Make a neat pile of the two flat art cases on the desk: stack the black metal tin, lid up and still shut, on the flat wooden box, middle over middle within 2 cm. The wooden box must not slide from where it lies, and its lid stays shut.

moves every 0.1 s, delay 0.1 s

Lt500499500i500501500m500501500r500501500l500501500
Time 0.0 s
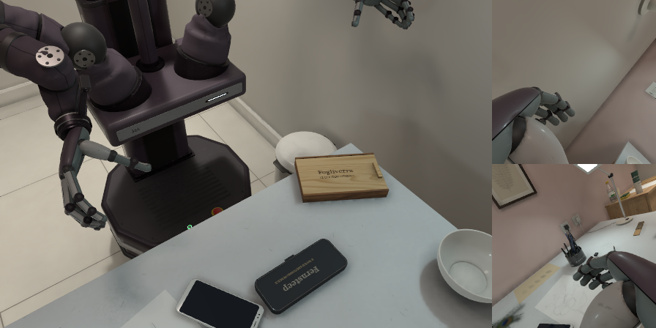C547 R444639364581544462459497409114t515476637i521609641m504609641r487610636l472611618e331585439 L579618480513537408401502487114t515524637i521391641m504391641r487390636l472389618e480551564

L496502493500502499500t500496502i500505500m500505500r500505500l500504502
L491505482501506499500
R500499500 L485509467502511498500t500496502i500500501m500500501r500504500
L480512455503515497500t500493502i500500501m500499500r500502500
L476514447503518496500t500499500i500502500m500502500
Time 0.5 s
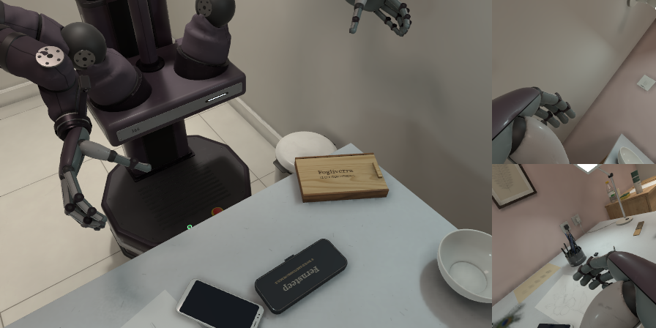C547 R444639364581544462459497409114t515476637i521609641m504609641r487610636l472611618e331585439 L575620473506538408400504495111t515519639i521394641m504394641r488395636l472393620e483551563

L474516443503519495500
L473516440503520495500
L472516440504520495500
L472516439504520495500
L471517439505519495500
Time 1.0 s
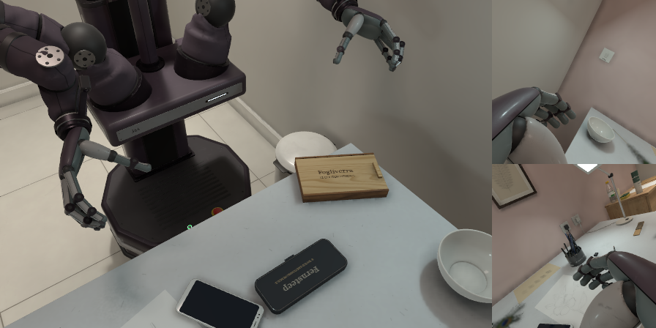C547 R444639364581544462459497409114t515476637i521609641m504609641r487610636l472611618e331585439 L563627448482544412403510524107t515519639i521397641m504396641r488396636l472393620e498551553

L472518439505518494500
L471518439506517494500
L471518440507516493500
L471519440508515492500
L470519440508514492500
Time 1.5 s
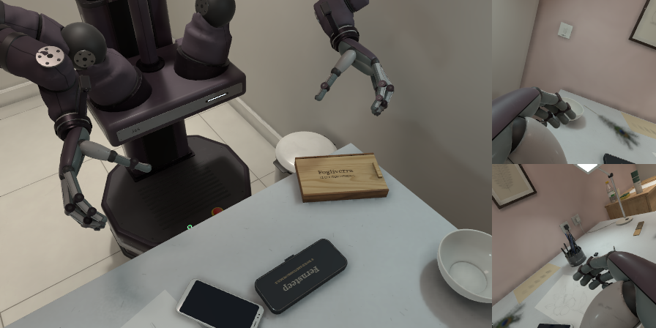C547 R444639364581544462459497409114t515476637i521609641m504609641r487610636l472611618e331585439 L551636422464554424415514550108t515519639i521397641m504396641r488396636l472393620e512554538

L470520440509512491500
L469521440510511490500
L470521441511510489500
L470521443511509489500
L472520446511507489500
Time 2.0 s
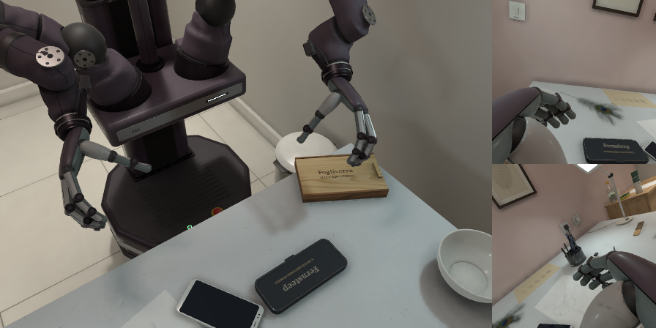C547 R444639364581544462459497409114t515476637i521609641m504609641r487610636l472611618e331585439 L538646396460569440427516567108t515519639i521397641m504396641r488396636l472393620e520559518

L474520449510505489500
L476518452510504489500
L477517454510503488500e440506435
L476518454510503487500e427512434
L475520451511502486500e414524431
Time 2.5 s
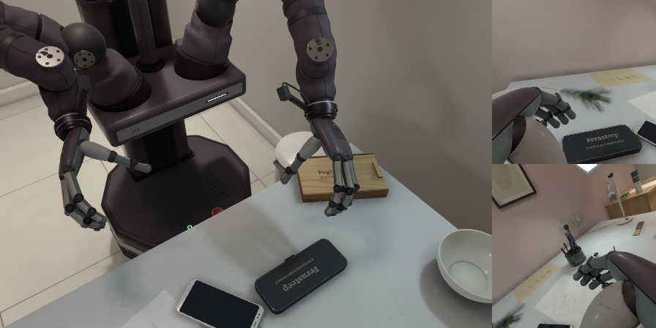C547 R444639364581544462459497409114t515476637i521609641m504609641r487610636l472611618e331585439 L527657375467583456436514576108t515519639i521397641m504396641r488396636l472393620e507562491

L475520452512502485500e409534433
L477517457511501486500e416541444
L483511470508500489500
L491506484
hold
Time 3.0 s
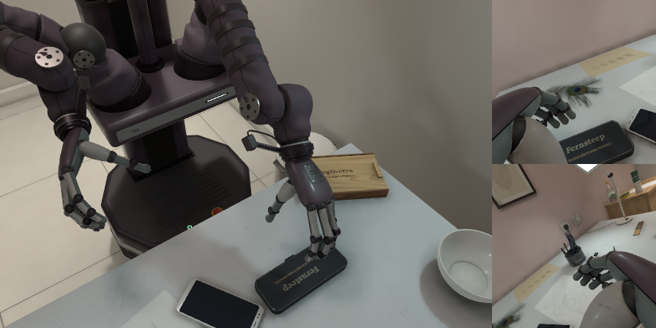C547 R444639364581544462459497409114t515476637i521609641m504609641r487610636l472611618e331585439 L519665358481594471441513580108t515519639i521397641m504396641r488396636l472393620e475575465

hold
hold
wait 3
L501498502
L501498503
hold
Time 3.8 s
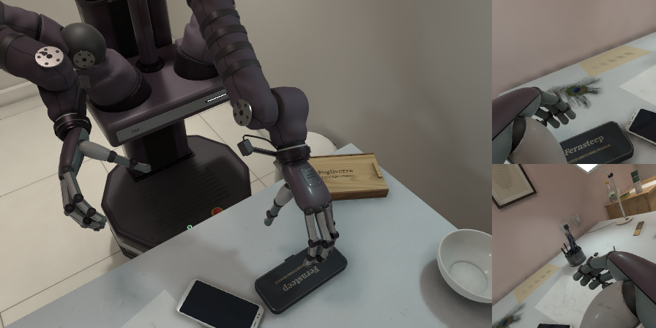C547 R444639364581544462459497409114t515476637i521609641m504609641r487610636l472611618e331585439 L519666357483594471441514579108t515519639i521397641m504396641r488396636l472393620e471578464

R500499502
hold
hold
L503505492501501501500t500494501i500504500m500505500r500505500l501506501
L505512483502502503500
L508522475504503505500i500504500m500505500r500505500l500505500
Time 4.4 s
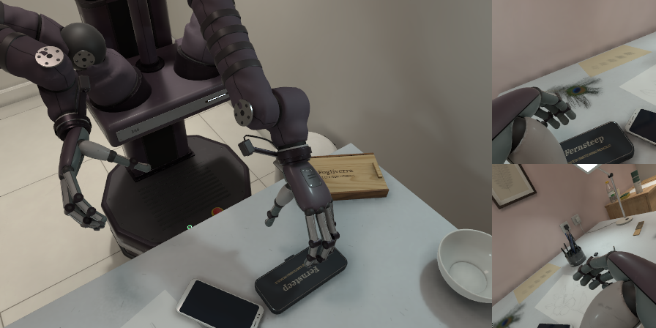C547 R444639364581544462459497409114t515476637i521609641m504609641r487610636l472611618e331585439 L519666356482594471441513580102t515516640i521399641m504399641r488398636l473397621e472578463

L509527472504503506500i500501500m500500499r500503500
L508530477503502505500t500493501i500503500m500501500
L505531484502501503500t500499500i500501500
L503527493t500494501i500504500m500503500
L501522498t500501500i500501500m500501500
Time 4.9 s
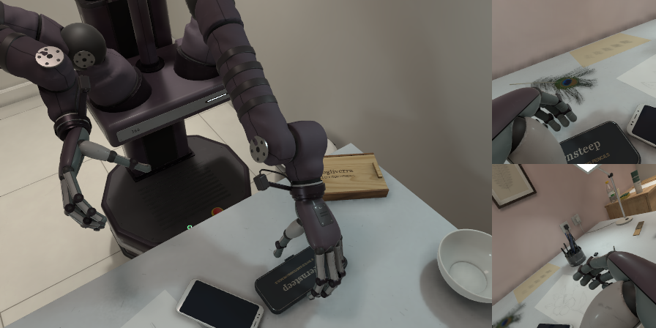C547 R444639364581544462459497409114t515476637i521609641m504609641r487610636l472611618e331585439 L522678346475594477443504582093t515510640i521402641m504402641r488402636l472399621e479593454

L501513500t500503499
hold
L500501501
hold
hold
L500499501t500495500i500504500m500505500r500505500l500505500
